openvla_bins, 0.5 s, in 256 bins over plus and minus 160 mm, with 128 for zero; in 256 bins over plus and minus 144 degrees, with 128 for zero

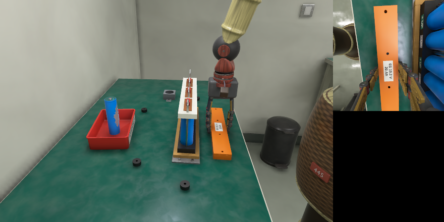R 189 55 813, 2 89 45, -99 -4 12, 53. Base. Camera 444, -1 -89 -45

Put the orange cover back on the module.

128 108 117 128 128 128 81 128 128 128
